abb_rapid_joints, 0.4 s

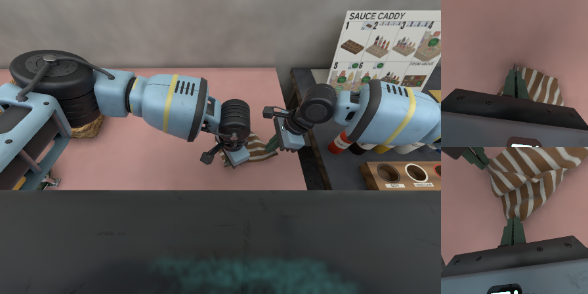R joints 94 49 -93 111 83 -64 -30, 434 -161 859, -1 30 -95, 100 3 0, 2. L joints 105 7 -108 98 -99 73 31, 392 -29 844, 1 1 -100, 88 47 1, 2. Torso joints 455. Base. Head 0 60. Camera 151 0 1354, 50 0 -87, 0 -100 0
T_ROB_R: MoveAbsJ [93.9,48.6,-93.0,111.0,82.9,-64.2,-30.1], vmax, fine, tool0;
T_ROB_R: g_MoveTo 1.5;
T_ROB_L: MoveAbsJ [104.7,6.7,-107.9,97.8,-99.1,72.9,31.4], vmax, fine, tool0;
T_ROB_L: g_MoveTo 2.4;
Set_torso [455.0];
Set_base [0.0,0.0,0.0];
Set_head [0.1,60.1];

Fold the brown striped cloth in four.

T_ROB_R: MoveAbsJ [98.6,45.5,-94.2,115.1,80.7,-73.4,-21.3], vmax, fine, tool0;
T_ROB_R: g_MoveTo 2.7;
T_ROB_L: MoveAbsJ [107.8,11.3,-107.1,102.8,-96.7,74.2,21.6], vmax, fine, tool0;
T_ROB_L: g_MoveTo 3.1;
Set_base [-0.1,0.0,0.0];
